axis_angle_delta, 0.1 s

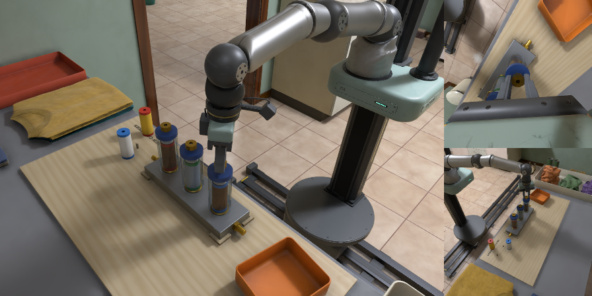R 780 38 191, 4 -1 -100, 76 65 3, 25. Base. Camera 1178 445 688, -55 -55 -63, -72 69 1

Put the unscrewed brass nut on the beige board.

position: 0.0 0.0 0.1; rotation: -0.02 -0.01 1.00 20.0; gripper: 1.6
base: 0.0 0.0 0.0
